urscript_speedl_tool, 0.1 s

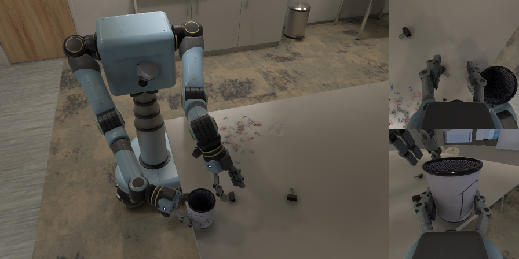R 13 816 501, 93 10 -35, -35 -1 -94, 78. L 99 755 540, 37 88 -30, -72 6 -69, 58. Camera 1614, -1 67 74, 100 2 0

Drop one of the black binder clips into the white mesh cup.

speedl(in_tool([0.000, 0.000, 0.000, 0.00, 0.00, 0.00]), a=5) # right
rq_move(85) # right
speedl(in_tool([-0.056, -0.065, 0.054, 0.37, -0.03, -0.57]), a=5) # left
rq_move(113) # left
